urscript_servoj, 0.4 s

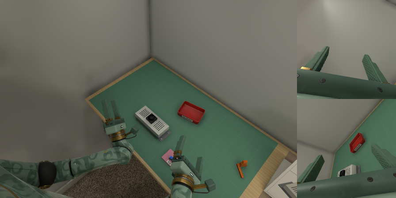R joints -8 32 -13 128 -1 -41 -82, 472 -248 177, 97 12 -21, -7 -69 -73, 110. L joints 21 -6 -44 73 29 109 -13, 486 118 227, 58 60 55, 61 12 -78, 78. Torso joints 415. Base. Camera 156 -261 832, 54 32 -78, 47 -88 -3
servoj([-0.1429, 0.5595, -0.2216, 2.2422, -0.0229, -0.7140, -1.4305]) # right
rq_move(0) # right
servoj([0.3613, -0.1046, -0.7665, 1.2713, 0.5063, 1.9109, -0.2339]) # left
rq_move(74) # left
set_torso([0.415])
set_base([0.000, 0.000, 0.0000])

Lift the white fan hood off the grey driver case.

servoj([0.0833, 0.6971, -0.3977, 2.2649, 0.4033, -1.2926, -1.5246]) # right
servoj([0.3509, -0.1184, -0.8438, 1.4540, 1.0101, 1.7820, -0.0802]) # left
rq_move(83) # left
set_base([0.000, 0.000, -0.0001])
